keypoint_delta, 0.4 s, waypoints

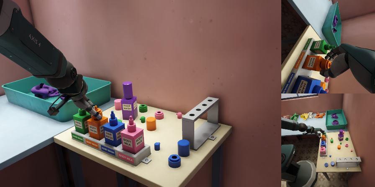R -176 354 782, 49 84 24, -44 0 90, 40, tips 15 19 125, 24 74 126, 7 74 125. Base. Camera 1269, -3 35 93, 100 7 0

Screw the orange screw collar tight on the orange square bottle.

R505495507480509505504509468t500507500i500491500m500493500 B500500500
